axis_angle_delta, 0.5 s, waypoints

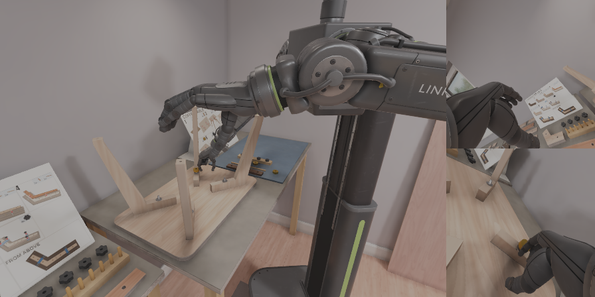R 412 -278 73, 0 0 -100, 100 -6 0, 28, tips 13 10 104, 13 64 105, 6 37 62, -8 34 55, -18 33 50. L 418 382 479, 50 -15 -85, -81 26 -52, 67, tips 12 1 105, 17 -79 106, 3 -79 105, -11 -79 102, -23 -80 90. Base. Camera 394 726 605, -6 -92 -39, -100 7 -1

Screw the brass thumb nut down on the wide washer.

right position: 1.0 1.2 -0.1; rotation: 0.46 0.34 0.82 1.0; gripper: 3.2; thumb: 0.0 0.1 0.0; index: 0.0 0.9 0.0; middle: 0.0 0.0 0.0; ring: 0.0 0.0 -0.1; little: -0.1 0.0 -0.1
left position: 0.0 -0.1 0.0; rotation: -0.52 -0.39 0.76 0.5; gripper: 6.7; thumb: 0.0 0.0 0.0; index: 0.0 0.0 0.0; ring: 0.0 0.0 0.0; little: 0.0 0.0 0.0
